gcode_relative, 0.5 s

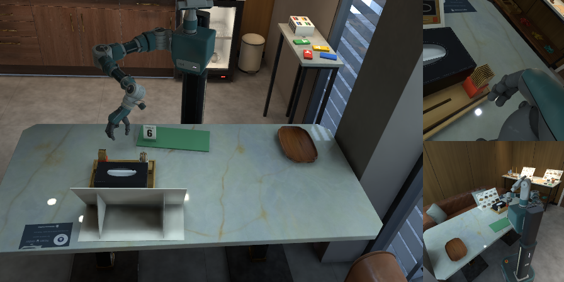R 632 -127 912, 8 8 -99, 79 -61 2, 54, tips 15 12 124, 23 81 126, 7 81 125, -10 40 66, -22 39 60. Base. Camera 1863 602 2065, -75 -17 -64, -30 95 9

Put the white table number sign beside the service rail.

G91 G1 X-95.2 Y40.0 Z-4.2 A4.1 B-2.9 C29.5 S53.9
